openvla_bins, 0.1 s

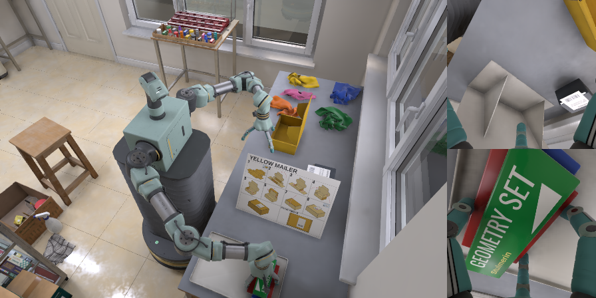R 151 533 1216, 3 67 75, -93 -26 27, 118, tips 0 -75 147, 53 35 149, -52 35 149. L 204 -43 1503, 8 76 64, 62 -54 56, 142, tips 0 102 133, 88 -51 134, -88 -51 134. Base. Camera 2036, -3 -67 -75

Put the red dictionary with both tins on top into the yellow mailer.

128 128 127 128 128 128 186 128 128 128 130 127 128 126 128 128 128 128 128 128 128 128 255 128 128 128 128 128 128 128 128 128 128 128 128
